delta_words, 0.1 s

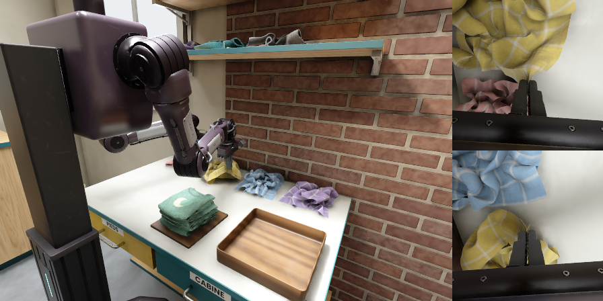R 22 426 1023, 10 98 15, -55 18 -82, 2. L -151 427 1142, 9 98 15, -55 18 -82, 2. Base. Camera 530, 0 32 95, 100 -1 0

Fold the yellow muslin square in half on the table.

R left 2 up 28 near 18 tipaway 3 tipright 2 close 2 L left 16 up 28 near 7 tipaway 3 tipright 2 close 2 B500500500
